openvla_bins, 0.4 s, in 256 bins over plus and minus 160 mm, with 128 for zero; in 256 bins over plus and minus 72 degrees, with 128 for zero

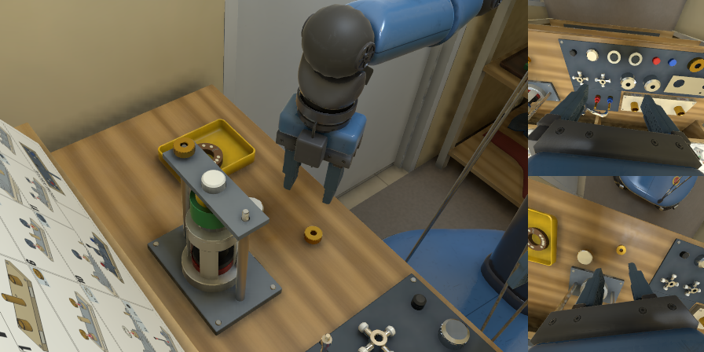R 62 10 786, -7 68 73, 92 34 -22, 44. L 303 140 604, -29 75 59, 54 64 -55, 94. Base. Camera 703, 6 -68 -73

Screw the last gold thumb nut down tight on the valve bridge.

137 163 167 129 120 119 120 128 128 128 128 128 128 255 128 128 128
